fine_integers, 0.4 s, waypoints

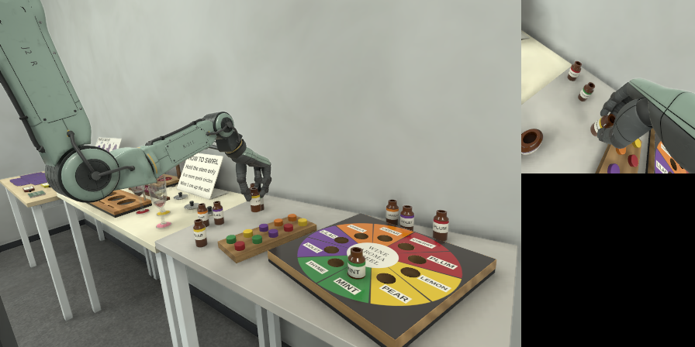R 578 -197 101, 0 0 -100, 88 -47 0, 25, tips 19 32 149, 32 74 151, 8 78 150, -14 50 70. Base. Camera -243 -503 384, 92 31 -24, 30 -95 -8
57797,-19683,10115,26941,16098,36,2487,1946,3189,14881,3170,7417,15052,825,7755,14968,-1358,4997,6958,0,0,0

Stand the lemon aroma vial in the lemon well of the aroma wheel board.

52722,-27702,10764,27611,14904,-32,1000,2148,4393,14584,2963,6668,14852,825,7302,14821,-1357,5073,6771,0,0,0
